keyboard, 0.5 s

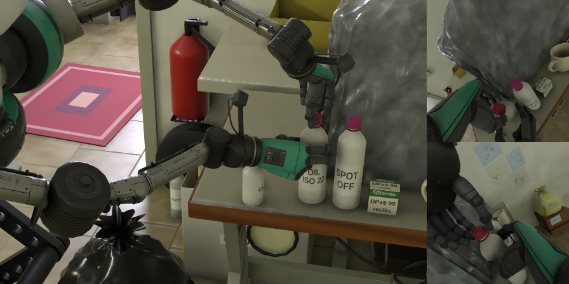R 196 740 1247, 60 32 74, 78 -2 -63, 48, tips 16 15 124, 24 78 125, 6 78 125, -10 43 56, -22 42 51. L 200 670 1243, 1 100 0, -55 0 -84, 30, tips 15 -24 124, 21 -68 126, 4 -69 125, -13 -69 122, -28 -72 109. Camera 872, 0 50 86, 100 1 0

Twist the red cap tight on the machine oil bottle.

R> x15 L> a1 f2 e17 x25 thumb 1 -19 -7 index -1 12 -4 middle 0 7 -3 ring 0 7 0 little 0 8 0
